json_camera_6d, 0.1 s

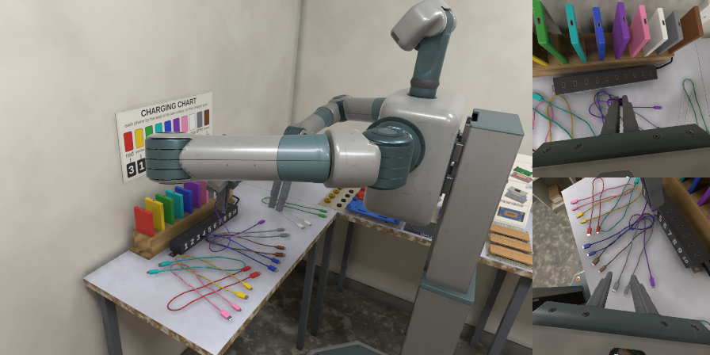R 34 103 1288, -27 96 0, -50 -14 85, 42. L -151 97 1236, -15 70 70, 53 -54 65, 7. Base. Camera 733, 6 -91 -41
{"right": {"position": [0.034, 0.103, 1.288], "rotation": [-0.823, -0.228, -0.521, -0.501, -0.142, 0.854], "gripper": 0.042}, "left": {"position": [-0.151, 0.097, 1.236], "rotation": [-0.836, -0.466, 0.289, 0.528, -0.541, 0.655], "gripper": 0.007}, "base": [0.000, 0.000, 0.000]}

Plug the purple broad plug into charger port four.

{"right": {"position": [0.071, 0.131, 1.290], "rotation": [-0.951, -0.003, -0.310, -0.291, -0.336, 0.896], "gripper": 0.046}, "left": {"position": [-0.215, 0.113, 1.232], "rotation": [-0.755, -0.624, 0.202, 0.502, -0.353, 0.790], "gripper": 0.000}, "base": [0.000, 0.000, -0.001]}
